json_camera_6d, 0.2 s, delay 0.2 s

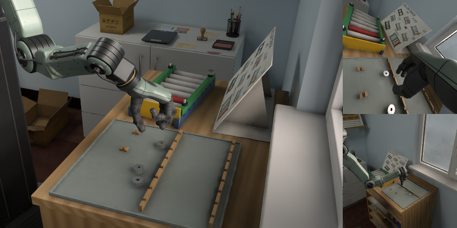R -56 29 1053, -2 87 50, 89 -21 40, 38, tips 19 27 148, 31 84 150, 8 85 150, -13 48 80. Base. Camera 668, 4 -87 -49
{"arm": {"position": [-0.056, 0.029, 1.053], "rotation": [-0.449, -0.454, 0.770, 0.893, -0.211, 0.396], "gripper": 0.038, "thumb": [0.019, 0.027, 0.148], "index": [0.031, 0.084, 0.150], "middle": [0.008, 0.085, 0.150], "ring": [-0.013, 0.048, 0.080]}, "base": [0.000, 0.000, 0.000]}

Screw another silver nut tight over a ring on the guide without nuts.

{"arm": {"position": [-0.088, 0.096, 1.010], "rotation": [-0.552, -0.430, 0.715, 0.834, -0.261, 0.486], "gripper": 0.038, "thumb": [0.019, 0.027, 0.148], "index": [0.031, 0.084, 0.150], "middle": [0.008, 0.084, 0.150], "ring": [-0.013, 0.048, 0.080]}, "base": [0.000, 0.000, 0.000]}
